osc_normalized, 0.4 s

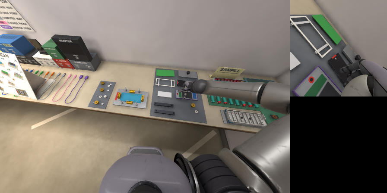R 515 -250 54, 0 0 -100, 99 -10 0, 60, tips 13 -10 103, 13 89 104, 5 37 62, -8 34 55. Base. Head 2 58. Camera 119 1 597, 53 2 -85, 4 -100 0

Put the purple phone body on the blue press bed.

[-0.020, -0.181, -0.030, 0.002, 0.001, 0.013, -0.50, 0.000, 0.000, 0.000, 0.000, 0.000, 0.000, 0.000, 0.000, 0.000, 0.000, 0.000, 0.000, 0.000, 0.000, 0.000, 0.000, 0.000]
